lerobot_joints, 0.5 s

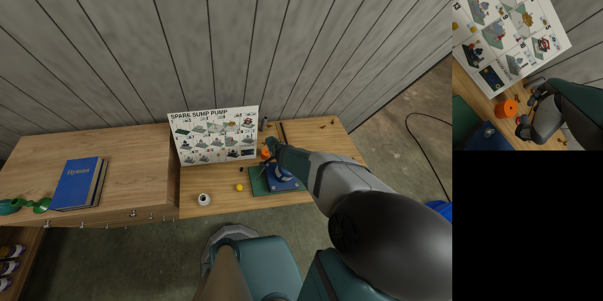R joints -75 33 112 -5 -22, 208 554 977, 24 3 -97, -4 100 2, 12, tips 17 28 107, 18 66 107, 6 43 74. Torso joints 703. Base. Head 83 62. Camera -52 238 1635, 6 47 -88, 99 -12 0
{"j1.pos": -74.9, "j2.pos": 33.1, "j3.pos": 112.0, "j4.pos": -5.4, "j5.pos": -22.0, "grip.pos": 12, "thumb_x.pos": 17.1, "thumb_y.pos": 28.0, "thumb_z.pos": 106.9, "index_x.pos": 17.7, "index_y.pos": 65.9, "index_z.pos": 107.4, "middle_x.pos": 6.5, "middle_y.pos": 43.4, "middle_z.pos": 74.2, "t1.pos": 702.7, "forward.pos": 0.0, "left.pos": 0.0, "turn_left.pos": 0.0, "pan.pos": 83.1, "tilt.pos": 61.9}

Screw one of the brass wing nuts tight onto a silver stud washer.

{"j1.pos": -74.9, "j2.pos": 35.0, "j3.pos": 111.4, "j4.pos": -6.7, "j5.pos": -21.9, "grip.pos": 13, "thumb_x.pos": 17.1, "thumb_y.pos": 28.1, "thumb_z.pos": 106.9, "index_x.pos": 17.7, "index_y.pos": 65.9, "index_z.pos": 107.4, "middle_x.pos": 6.5, "middle_y.pos": 43.5, "middle_z.pos": 74.3, "t1.pos": 702.7, "forward.pos": 0.1, "left.pos": 0.0, "turn_left.pos": 0.0, "pan.pos": 83.1, "tilt.pos": 61.9}
